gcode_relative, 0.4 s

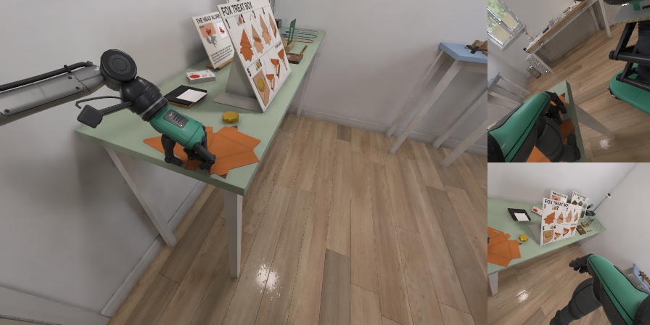R 463 -264 324, 0 0 -100, 100 0 0, 96, tips 15 -12 123, 21 106 124, 4 106 125, -13 107 122, -28 104 102. L 521 81 1, -1 0 -100, 28 96 0, 25, tips 16 -19 107, 16 -75 107, 6 -43 74, -10 -40 65, -22 -40 57. Base. Camera 213 -8 317, 71 -8 -70, -8 -100 2

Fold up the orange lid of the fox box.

T2 G91 G1 X0.0 Y0.1 Z26.5 A0.0 B0.0 C0.0 S25.4
T2 M100 (little) -0.1 0.0 1.2
